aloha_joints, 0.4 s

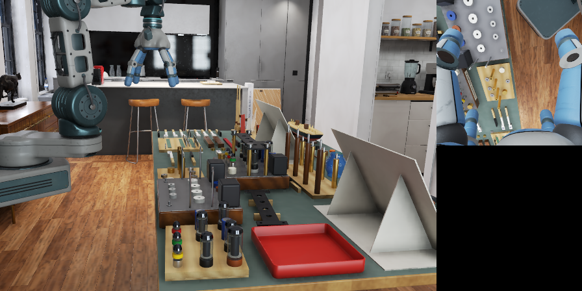R joints 45 -48 -13 99 0 94 -88, 436 -106 402, 0 0 -100, 0 100 0, 160, tips 0 -93 158, 93 0 158, 0 93 158, -93 0 158. Torso joints 592. Base. Camera -352 -1140 470, 71 67 -21, 69 -72 2
[0.785, -0.830, -0.228, 1.727, 0.004, 1.643, -1.529, 1.00, 0.000, -0.093, 0.158, 0.093, 0.000, 0.158, 0.000, 0.093, 0.158, -0.093, 0.000, 0.158, 0.592, 0.000, 0.000, 0.000]

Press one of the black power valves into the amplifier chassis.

[0.784, -0.830, -0.227, 1.726, 0.003, 1.643, -1.528, 1.00, 0.000, -0.093, 0.158, 0.093, 0.000, 0.158, 0.000, 0.093, 0.158, -0.093, 0.000, 0.158, 0.592, 0.031, -0.003, -0.170]
